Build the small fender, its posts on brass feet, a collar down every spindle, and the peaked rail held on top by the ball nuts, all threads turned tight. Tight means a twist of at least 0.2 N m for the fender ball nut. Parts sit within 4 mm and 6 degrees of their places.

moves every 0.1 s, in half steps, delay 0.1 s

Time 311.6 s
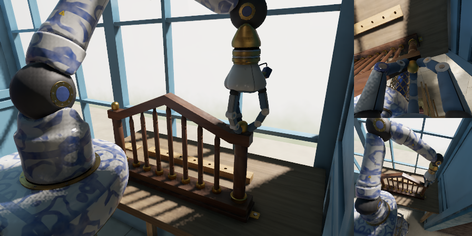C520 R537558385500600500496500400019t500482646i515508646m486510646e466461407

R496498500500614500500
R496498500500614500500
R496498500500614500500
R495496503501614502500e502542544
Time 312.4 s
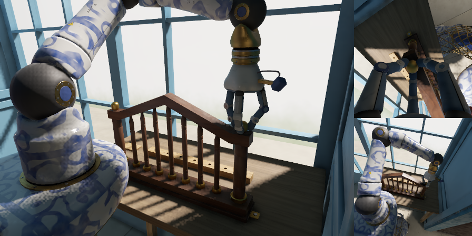C520 R537558385500600500401500515019t500481646i515508645m485508646e467477423

R498496504501524502500
hold
Ri485495492m514484489
R498500501500500500500
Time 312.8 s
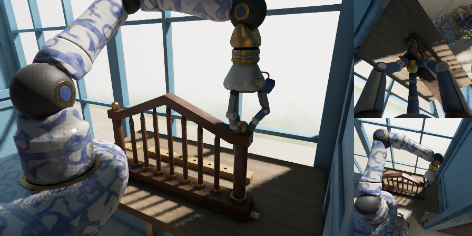C520 R537558385500600500404499526019t500481646i515508645m485508646e467478424

hold
hold
hold
R500500500500500500500
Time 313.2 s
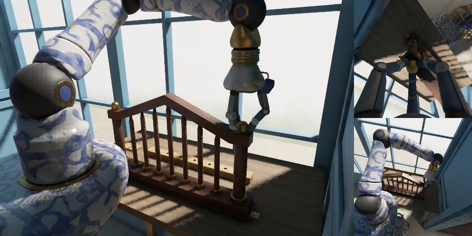C520 R537558385500600500404500527019t500481646i514508645m484507646e467478424

hold
hold
Rt500516492i487493493m516486489
R500500500500500500500
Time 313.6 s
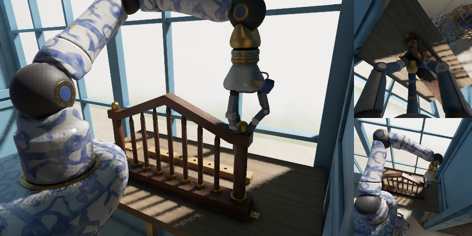C520 R537558385500600500404500527019t500481646i514509645m484507646e467478424

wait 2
Ri488492493
hold
R498498501500498500500t500509497i493495497m510492495
R499496503501492502500t500501500i499500500m501499500
R499496503501482502500t500499500i500501500m499500500
R499498503500470500500t500499499i501501499m499501499
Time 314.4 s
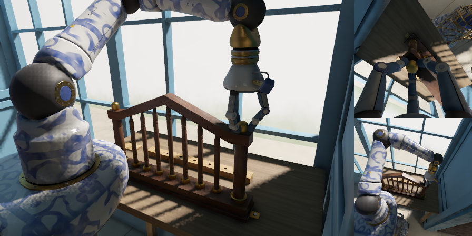C520 R537558385500600501403499523022t500480647i515509646m483507647e467477423

R498498501500448500500t500499499i501501499m498501499
R500498500500418500500t500498499i501501499m497502500
R500500500500398500500t500498499i502501499
R499500498500390500500t500499500e495466467
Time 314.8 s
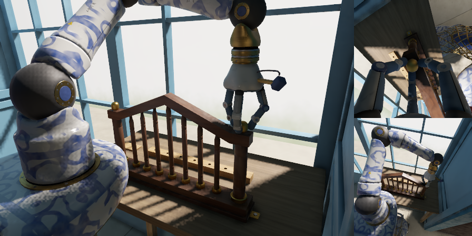C520 R537558385500600501403500475027t500477646i517511645m481508646e466471418

R499500498500388500500i502500500
R500500500500388500500m498502500
R500498500500388500500i501500501
R500498500500388500500t500499500i501500501m499502500
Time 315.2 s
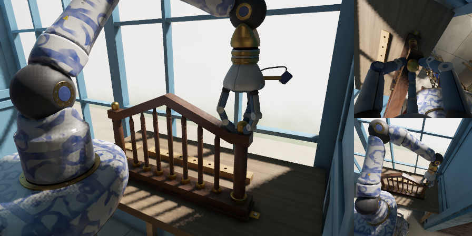C520 R536558385499600501454500411030t500477646i519512645m479510646e466463410

R502500499500388500500i501500501
R502500499500390500500e499476462
R500498500500390500500m500501500
R498500501500388500500i501500500
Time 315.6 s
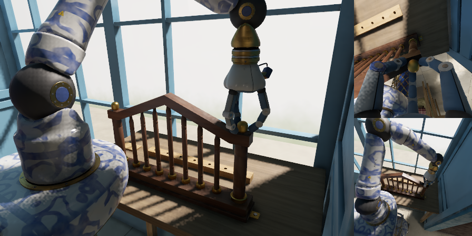C520 R536558385499600500535500406032t500476646i520512646m479511646e466458401

R501500497500388500500
R502500499500388500500
R500498500500390500500
R500498500500390500500e502490473
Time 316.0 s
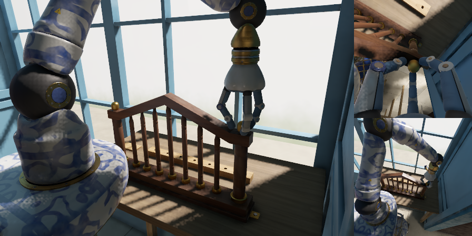C520 R536558385500600500593500464033t500476646i521512646m479512646e466454392

R500500500500388500500
R500500500500388500500
R500500500500388500500
R500500500500388500500
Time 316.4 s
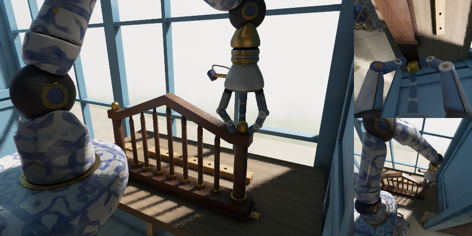C520 R536558385500600501589500545033t500476646i521512646m479512646e467452386

R500500500498388501500
R500498500498390501500
R500498500500390500500
R500500500500388500500
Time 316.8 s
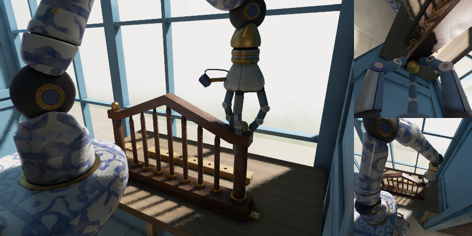C520 R536558385500600500527500596033t500476646i521512646m479512646e468451381

R500500500500388500500
R500500500500388500500
R500500500500410500500
R500500500500454500500
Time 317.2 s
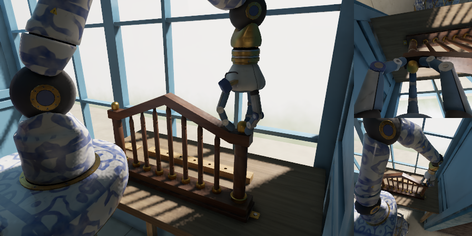C520 R536558385500600501447499585033t500476646i521512646m479512646e468451377

hold
hold
R500500500500502500500t500501500i499500500m502499500
R500500500500506500500t500504500i497498500m504498500
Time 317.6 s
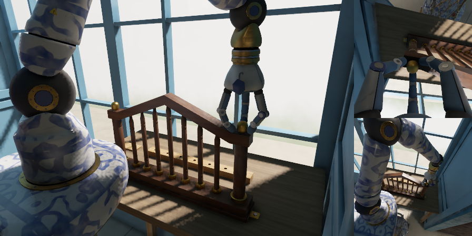C520 R536558385500600501438499578033t500476646i521512646m479512646e469451377

R500498500500516500500m504498500e498502511
R500498500500532500500t500504500i497498500m504498500
R500500500500566500500t500504500i497498500m504498500
R499500498500596500500t500499500i497498500
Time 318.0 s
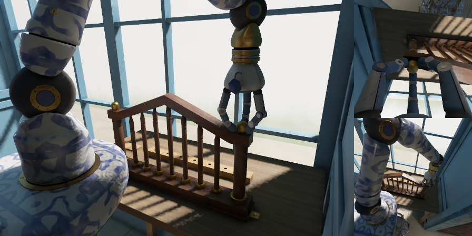C520 R536558385500600501454499589025t500480646i518510646m483510647e468451379

R500500500500608500500t500502499i498499499m504498498
R500500500500612500500t500507497i491495496m511493494
R500500500500614500500t500513494i485492491m517489490
R499500498500614500500t500513494i483491490m518487489
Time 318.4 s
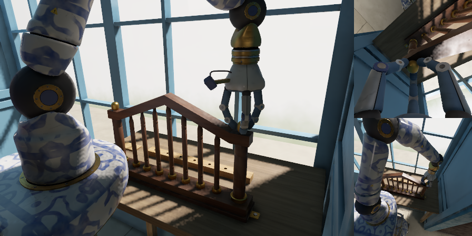C520 R537558385500600500533500595021t500482646i516508646m485511646e467452383

R499498498500612500500
R499498498500612500500
R499498498502614499500e496506531
R497498499502614499500i483492491
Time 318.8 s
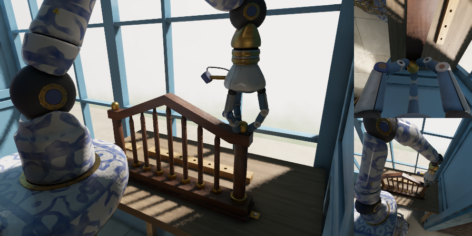C520 R537558385500600500592500538019t500483645i515508645m486511646e467453389

R497498499500612500500
R497498499501612502500
R497498499500612500500
R497498499500612500500m515486489
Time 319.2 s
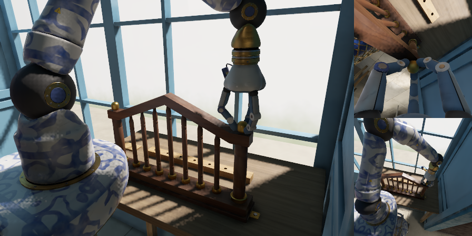C520 R537558385500600501590501456019t500483645i516508645m486511646e466455395

R497498499500614500500
R497498499500614500500e497522543
R497498499500612500500i482493490m515486490
R496498500500612500500
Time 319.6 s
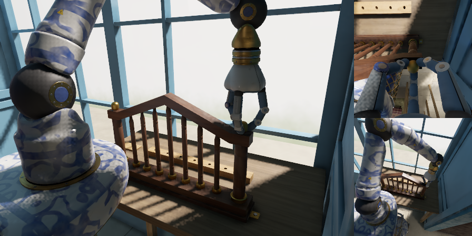C520 R537558385500600500527500404019t500483645i516508645m486511646e466460404

R496498500500614500500
R496498500500614500500e500532548
R496498500500612500500
R496498500500612500500
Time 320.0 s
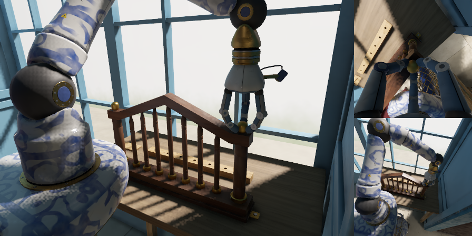C520 R537558385500600500445500416019t500482646i516508645m486510646e466466413

R497498502500612500500
R497498502501612502500
R497498502501612502500e506544539
R497498502500606500500t500513494i482495491m514487491
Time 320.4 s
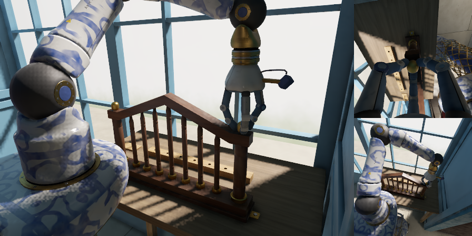C520 R537558385500600501401500485019t500482646i515507645m486510646e467474421

R497498502500566500500
R497498502501524502500
hold
hold
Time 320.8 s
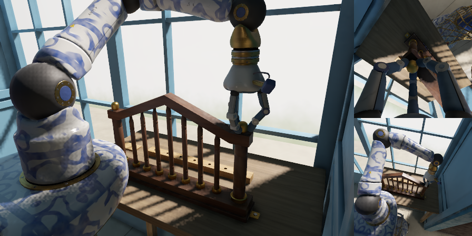C520 R537558385500600501403500526019t500481646i515508645m485509646e468478424

R498500501500500500500
hold
hold
hold
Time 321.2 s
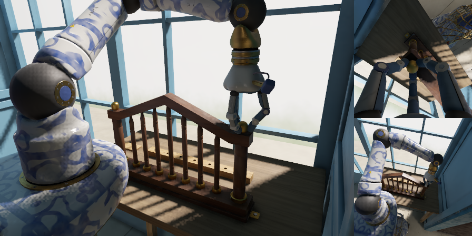C520 R537558385500600500403500526019t500481646i514508645m485509646e468478424

R500500500500500500500
Rt500514493i484494491m516489490
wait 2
R498498501t500513494i485494492m515489491
R497498502500494500500t500506497i493497496m508494496
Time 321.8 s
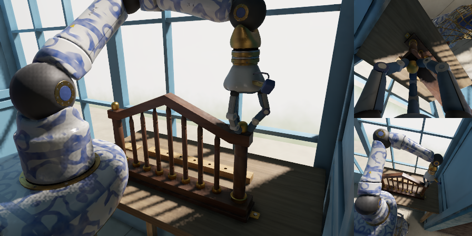C520 R537559385500600501404500526019t500482646i514508645m485509646e468478424

R498496504501488502500t500499500i500500501m501500500
R498496504499476503500i501501500m499501500
R499498503498458501500t500499500i501501500m499501500
R498500501500426500500t500499499i501501499m498501499
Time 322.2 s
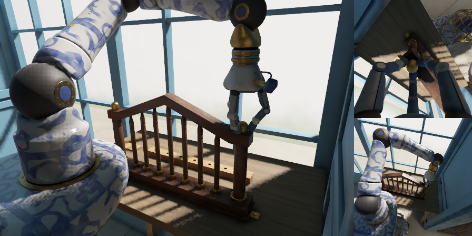C520 R537558385499600500401499513023t500479646i517509646m484510646e467476422

R499500498500398500500t500498499i501501499m497502500
R499500498500386500500i501501499e493462464
R500498500500382500500
R500498500500382500500t500501500i501500500
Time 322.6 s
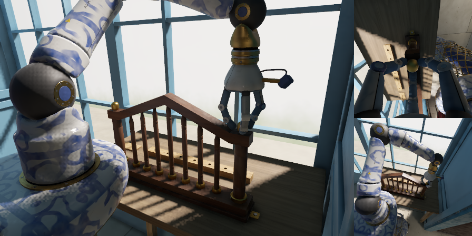C520 R536558385499600500419500442028t500477645i518511645m481511646e466468415

R502500499500382500500
R500500500500382500500i500499500e500468460
R500500500500382500500
R500500500500384500500
